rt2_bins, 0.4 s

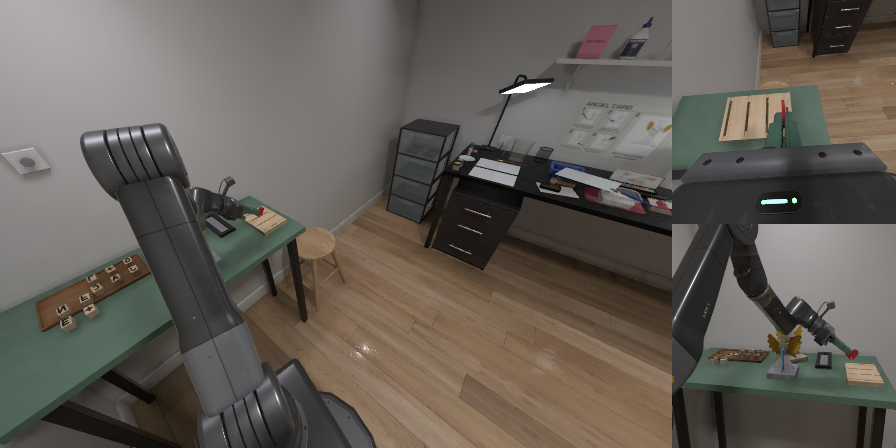R 650 -250 926, 18 -77 -62, -97 -23 0, 3. Base. Camera -101 -54 1425, 61 -49 -62, -62 -78 0

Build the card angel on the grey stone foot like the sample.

0 118 195 165 128 128 128 255 128 128 128
